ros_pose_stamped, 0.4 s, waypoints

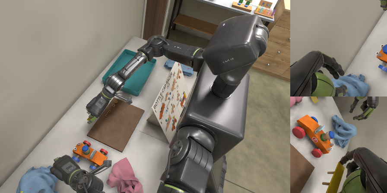R 491 70 152, 43 3 -90, 0 100 3, 48, tips 15 3 124, 15 87 125, 6 45 63, -10 43 56, -22 42 51. L 444 348 175, 39 13 -91, -88 36 -32, 20, tips 15 -29 125, 24 -64 125, 6 -64 126, -10 -40 66, -22 -39 59. Base. Camera 132 454 963, 17 -60 -78, -91 -40 11
right_pose: {position: {x: 0.4910, y: 0.0701, z: 0.1519}, orientation: {x: 0.002, y: 0.976, z: 0.015, w: 0.218}}
right_gripper: {position: 0.0481}
right_thumb: {thumb_x: 0.0149, thumb_y: 0.0030, thumb_z: 0.1244}
right_index: {index_x: 0.0154, index_y: 0.0873, index_z: 0.1252}
right_middle: {middle_x: 0.0061, middle_y: 0.0449, middle_z: 0.0630}
right_ring: {ring_x: -0.0098, ring_y: 0.0432, ring_z: 0.0557}
right_little: {little_x: -0.0220, little_y: 0.0420, little_z: 0.0510}
left_pose: {position: {x: 0.4438, y: 0.3483, z: 0.1750}, orientation: {x: -0.562, y: 0.800, z: -0.061, w: 0.199}}
left_gripper: {position: 0.0201}
left_thumb: {thumb_x: 0.0152, thumb_y: -0.0292, thumb_z: 0.1245}
left_index: {index_x: 0.0238, index_y: -0.0641, index_z: 0.1254}
left_middle: {middle_x: 0.0063, middle_y: -0.0645, middle_z: 0.1255}
left_ring: {ring_x: -0.0097, ring_y: -0.0405, ring_z: 0.0657}
left_little: {little_x: -0.0217, little_y: -0.0393, little_z: 0.0595}
base: {forward: 0.0000, left: 0.0000, turn_left: 0.000}

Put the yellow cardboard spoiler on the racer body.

right_pose: {position: {x: 0.4963, y: 0.1898, z: 0.1446}, orientation: {x: -0.008, y: 0.984, z: -0.015, w: 0.178}}
right_gripper: {position: 0.0327}
right_thumb: {thumb_x: 0.0153, thumb_y: 0.0150, thumb_z: 0.1245}
right_index: {index_x: 0.0161, index_y: 0.0751, index_z: 0.1251}
right_middle: {middle_x: 0.0061, middle_y: 0.0443, middle_z: 0.0629}
right_ring: {ring_x: -0.0099, ring_y: 0.0434, ring_z: 0.0556}
right_little: {little_x: -0.0216, little_y: 0.0420, little_z: 0.0510}
left_pose: {position: {x: 0.4438, y: 0.3486, z: 0.1749}, orientation: {x: -0.562, y: 0.800, z: -0.061, w: 0.199}}
left_gripper: {position: 0.0206}
left_thumb: {thumb_x: 0.0152, thumb_y: -0.0285, thumb_z: 0.1246}
left_index: {index_x: 0.0237, index_y: -0.0638, index_z: 0.1254}
left_middle: {middle_x: 0.0063, middle_y: -0.0644, middle_z: 0.1256}
left_ring: {ring_x: -0.0097, ring_y: -0.0405, ring_z: 0.0658}
left_little: {little_x: -0.0213, little_y: -0.0393, little_z: 0.0589}
